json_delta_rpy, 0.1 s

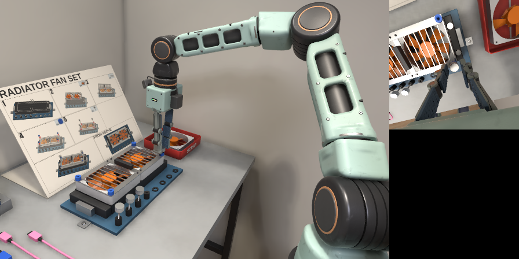R 547 -124 106, 1 0 -100, 13 -99 0, 30. Base. Camera 54 441 505, 51 -75 -42, -80 -59 9

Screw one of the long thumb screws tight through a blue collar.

{"arm": {"rotation": {"roll": 0.0, "pitch": 0.0, "yaw": -2.2}, "grip": 0.08}}
